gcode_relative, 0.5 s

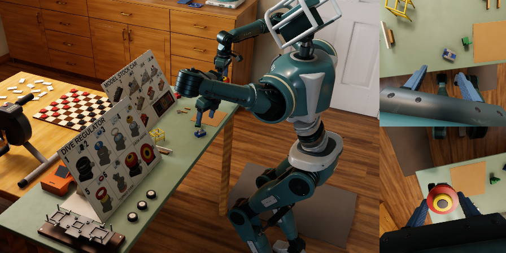R 453 -123 158, 1 0 -100, -21 98 0, 66. L 360 168 116, 20 -4 -98, -16 -99 0, 70. Base. Camera -491 1489 1090, 48 -69 -54, -81 -58 1

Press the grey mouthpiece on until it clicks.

T1 G91 G1 X-6.7 Y93.4 Z-18.4 A0.0 B0.0 C0.0 S56.1
